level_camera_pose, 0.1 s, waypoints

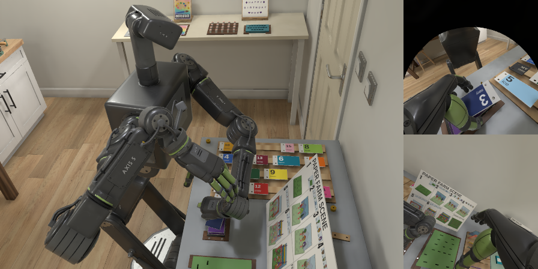R -28 649 601, 0 100 0, 96 0 -30, 96, tips 15 -12 123, 21 106 124, 4 106 125, -13 107 122, -28 104 102. L -18 1024 836, 17 90 39, 92 -1 -39, 68, tips 15 -5 124, 24 -88 125, 6 -88 125, -10 -40 66, -21 -39 59. Base. Camera 1069, -5 63 78, 100 7 0
R493662400500600500596500470096t500500500i500500500m500500500r500500500l500500500 L495756459517590539592499461068t500500500i500500500m500500500r500500500l500500500 B500500500

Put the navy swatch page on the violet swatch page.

L495756459517590539592499461055t500493500i500506500m500505500
